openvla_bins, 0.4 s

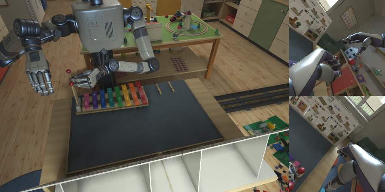R -397 -53 767, 0 75 66, 38 61 -69, 96, tips 15 -12 123, 21 106 124, 4 106 125, -13 107 122, -28 104 102. L -349 -80 895, -97 16 -17, -24 -64 73, 3, tips 15 -39 124, 23 -57 126, 6 -56 125, -10 -43 56, -22 -42 50. Base. Camera 720, 0 -75 -66

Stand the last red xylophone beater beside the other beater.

128 128 128 128 128 128 255 128 128 128 128 128 128 128 128 128 128 128 128 128 128 128 128 129 130 126 127 127 0 128 128 128 128 128 128 128 128 128 128 128 128 128 128 128 128 128 128
